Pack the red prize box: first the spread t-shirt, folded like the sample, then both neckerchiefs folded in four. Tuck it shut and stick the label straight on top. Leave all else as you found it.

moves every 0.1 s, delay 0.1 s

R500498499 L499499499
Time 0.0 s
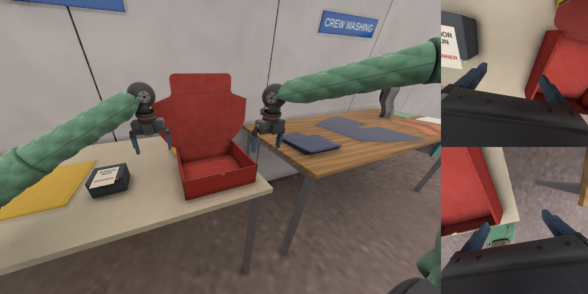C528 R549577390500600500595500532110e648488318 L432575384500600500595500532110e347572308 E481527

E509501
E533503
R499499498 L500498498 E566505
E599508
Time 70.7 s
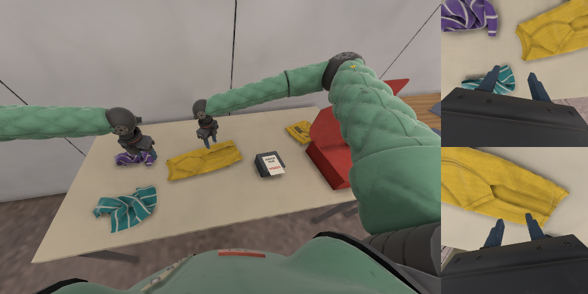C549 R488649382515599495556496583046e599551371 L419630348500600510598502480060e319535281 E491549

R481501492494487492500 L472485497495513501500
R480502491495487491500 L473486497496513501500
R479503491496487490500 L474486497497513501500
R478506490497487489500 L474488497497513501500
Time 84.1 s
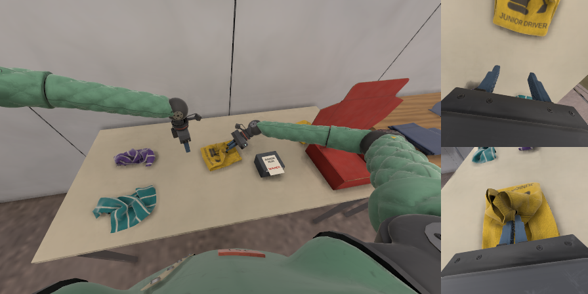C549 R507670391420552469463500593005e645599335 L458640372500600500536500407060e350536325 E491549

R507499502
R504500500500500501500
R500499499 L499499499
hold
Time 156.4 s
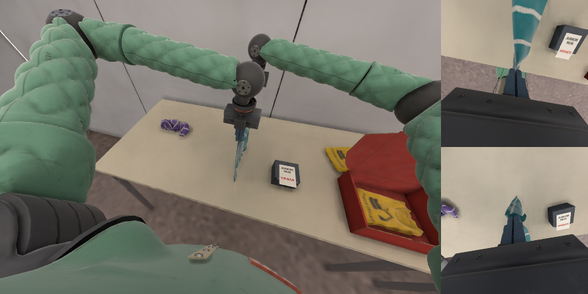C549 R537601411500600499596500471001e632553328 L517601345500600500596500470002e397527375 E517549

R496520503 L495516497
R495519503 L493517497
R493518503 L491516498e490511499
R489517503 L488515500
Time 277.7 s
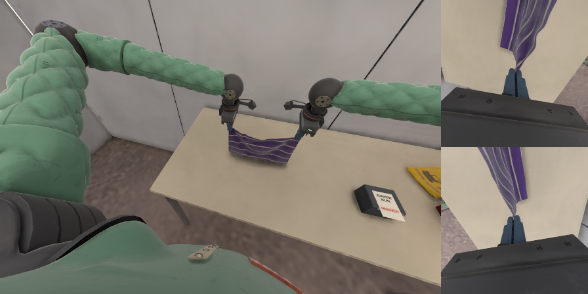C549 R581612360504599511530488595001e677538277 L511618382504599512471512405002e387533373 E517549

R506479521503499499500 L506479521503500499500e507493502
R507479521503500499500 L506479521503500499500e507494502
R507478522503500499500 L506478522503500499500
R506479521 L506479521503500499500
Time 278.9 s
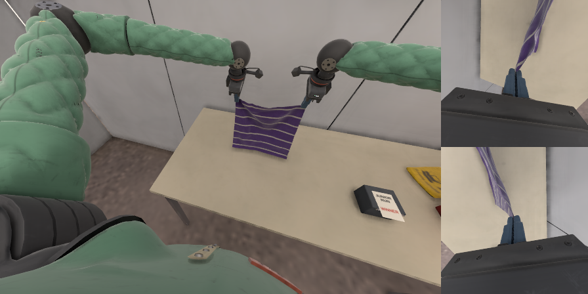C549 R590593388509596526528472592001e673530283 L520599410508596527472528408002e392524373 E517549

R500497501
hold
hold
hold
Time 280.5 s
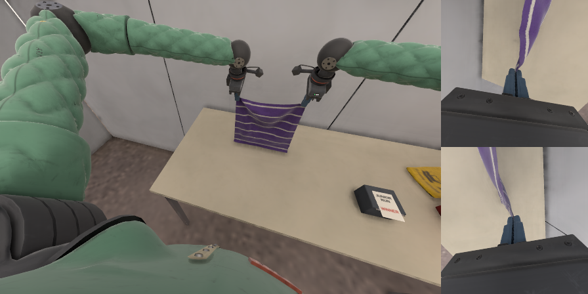C549 R590593390509596528528471591001e673530283 L520598411509595528472530409002e392524373 E517549

hold
hold
hold
hold
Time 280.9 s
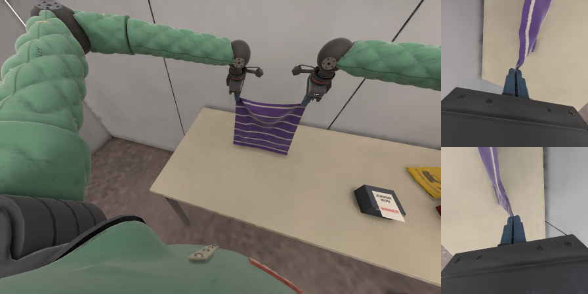C549 R590593390509596528528471591001e673530283 L520598411509595528472530409002e392524373 E517549

hold
hold
hold
hold
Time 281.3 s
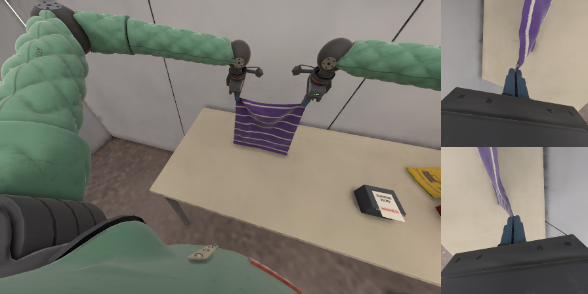C549 R590593390509596528528471591001e673530283 L520598411509595528472530409002e392524373 E517549

hold
hold
hold
hold
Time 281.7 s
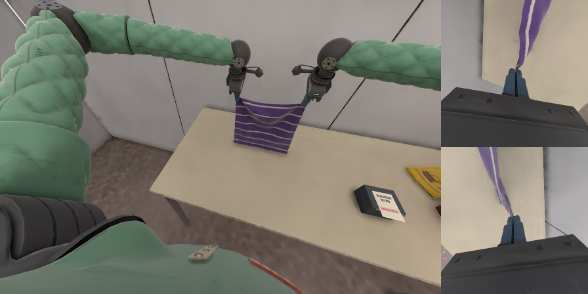C549 R590593390509596528528471591001e673530283 L520598411509595528472530409002e392524373 E517549

hold
hold
hold
hold
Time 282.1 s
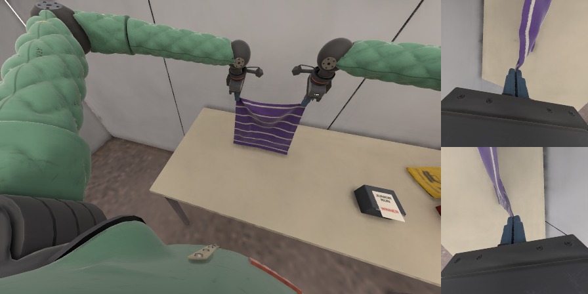C549 R590593390509596528528471591001e673530283 L520598411509595528472530409002e392524373 E517549

hold
hold
R498498494 L498499494499500501500
R496498489499500500500 L497499489498500501500
R495498484498500501500 L495498484498500501500
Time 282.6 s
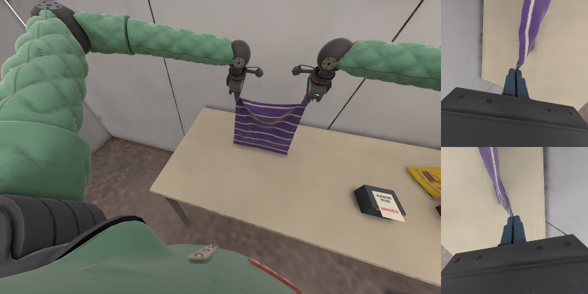C549 R590593389509596528528471591001e673530282 L520598411509596528472529409002e392524373 E517549

R493498479497500501500 L493498480497500501500
R492498475496500501500 L492498475496500501500e499502500
R491498473495500501500 L492498473495500501500e497499499
R491499471495500502500 L491499470495500501500
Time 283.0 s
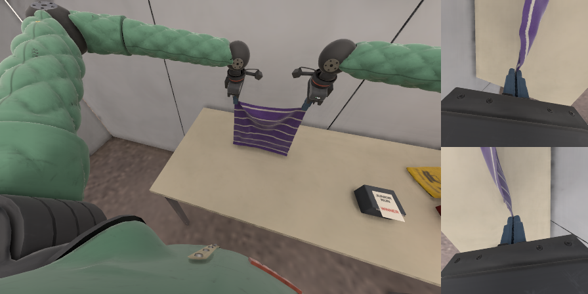C549 R587592381508597524529475592001e674530280 L518598403507597524472525407002e390524372 E517549

R491499470495500502500 L491499471495500502500
R491498471495500501500e501499498 L491499471495500502500
R491498472495500501500e501498498 L491498471495500501500
R491498472495500502500e501501498 L491498472495500501500
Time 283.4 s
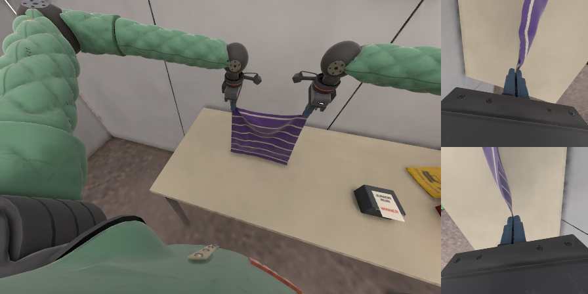C549 R584592369505598517529482594001e676530277 L514598390505598517471517406002e387523371 E517549

R491499472495500502500 L492499473495500502500
R491498472495500501500 L492499472495500502500
R491499471495500501500 L491499471495500501500
R491498472495500501500 L491499471496500501500e499501499
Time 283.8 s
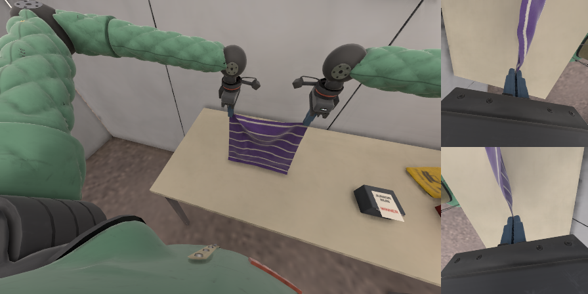C549 R580592357503599510530489595001e678530274 L510598379503599510471510405002e384523370 E517549

R491498471495500502500 L491498471495500502500e498498499
R492497474496500502500 L492498474495500502500
R493498478496499501500e500499500 L493499478496500501500
R495499483 L495498483
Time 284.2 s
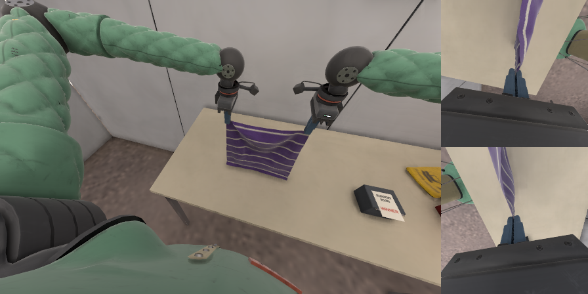C549 R576592345501600504530496595001e679530271 L507598367501600503471503404002e382522368 E517549

R495499488497500501500 L496499488498500501500
R498501496497500501500 L498501496497500501500
R501503503497500501500 L501503503496500501500
R502506508496500501500 L503507508496500501500
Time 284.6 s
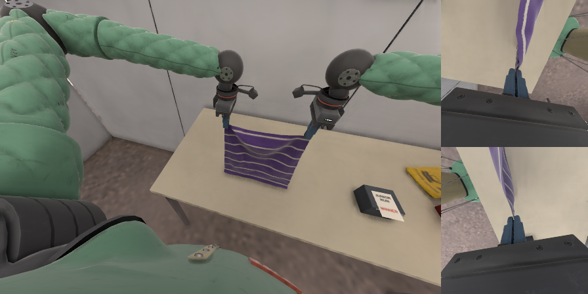C549 R575592341500600500529500596001e679530271 L505598362500600500471500404002e381523368 E517549

R503509512495500502500 L503509511495500502500
R504511515494500502500 L504511515494500502500
R505511516494500502500 L505512516495500501500
R505511516496500501500 L505512517496500501500e513509508
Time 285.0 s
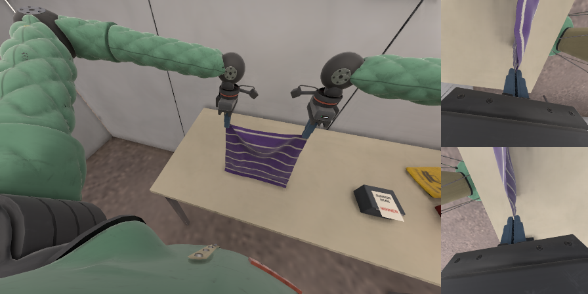C549 R576597346497600491529509595001e678532274 L507603367497600491471491405002e384526370 E517549

R505511516497500501500 L505510517496500501500e515508508
R505511517496500501500 L505510516496500501500e514510508
R505511517496500501500e492507517 L505511517497500501500e514511508
R505511518497500501500e492506516 L505511518497500501500e515511508
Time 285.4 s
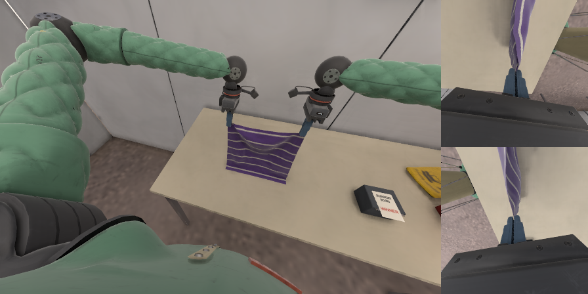C549 R579601353495599486529515594001e676536279 L509608374496599485471484406002e388529373 E517549

R505511519497500501500 L505511519497500501500e515511508
R506512518496500501500 L506512519496500501500e517513509
R506511518497500501500 L505512518496500501500e518513509
R505513517498500500500 L505512517e517511508
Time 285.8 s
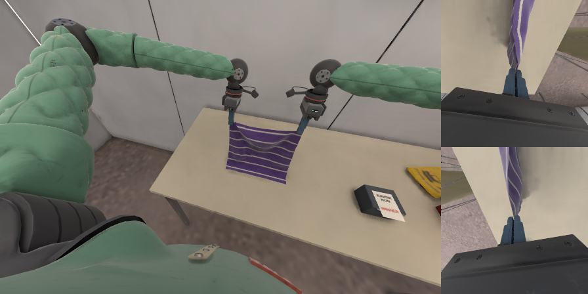C549 R582607362493597479529522593001e673538284 L512614384494598479471478407002e393533375 E517549

R504513515499500500500 L505513515499500500500e515511507
R504513516 L505514515
R505515516 L504515516
R505516516 L504515516
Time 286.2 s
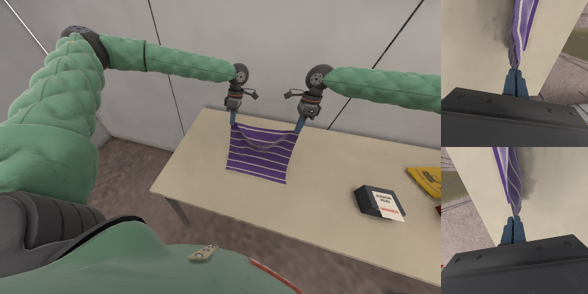C549 R584613369493597476529525593001e671541288 L514620390493597476471475408002e398537377 E517549

R505515516 L505516516
R505516516 L505516516
R504516516 L505515516501500500500e517510506
R504515516 L505515516
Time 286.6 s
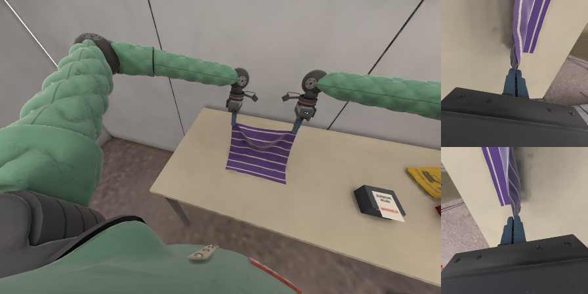C549 R586622377493597476529525593001e668546292 L517628399493597476471475408002e402541379 E517549

R505515515502500499500 L505515516502500500500
R505517515504500499500e492509511 L504516515504500499500
R504517515506500498500e491508512 L504516515506500498500
R504517515507500498500e493510510 L504517515508500497500e510510503
